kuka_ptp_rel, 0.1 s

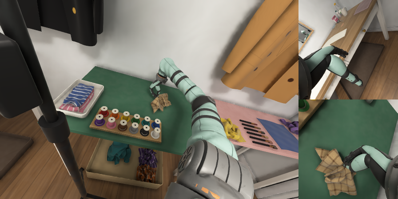R joints 21 80 11 67 115 -114 4, 419 -642 54, -52 -14 -84, 81 22 -54, 0, tips 12 38 102, 19 45 105, 3 44 105. L joints 90 63 -55 95 88 -97 90, 667 220 168, 0 0 -100, -99 -16 0, 81, tips 13 10 103, 18 -89 104, 3 -89 105. Torso joints 110. Base. Head -55 30. Camera 213 -76 497, 31 -71 -63, -78 -57 26

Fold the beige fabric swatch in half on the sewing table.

R: PTP_REL {A1 3.13, A2 -0.17, A3 -2.73, A4 -0.62, A5 -0.24, A6 -0.68, A7 2.49}
